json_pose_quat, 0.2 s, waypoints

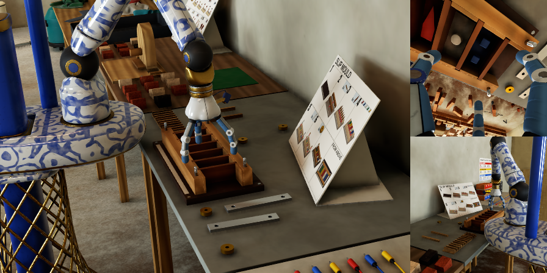R 371 -303 968, 1 -1 -100, 12 -99 1, 131, tips 0 -74 147, 64 37 147, -64 37 147. Base. Camera 174 -1885 1638, 12 92 -37, 99 -15 -7
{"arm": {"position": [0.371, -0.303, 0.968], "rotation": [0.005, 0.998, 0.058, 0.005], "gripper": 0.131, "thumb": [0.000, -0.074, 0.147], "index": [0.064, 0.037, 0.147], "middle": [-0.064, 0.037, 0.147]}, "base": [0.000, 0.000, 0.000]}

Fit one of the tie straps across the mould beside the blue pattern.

{"arm": {"position": [0.381, -0.344, 0.977], "rotation": [0.005, 0.999, 0.054, 0.005], "gripper": 0.115, "thumb": [0.000, -0.066, 0.146], "index": [0.055, 0.032, 0.146], "middle": [-0.055, 0.032, 0.146]}}
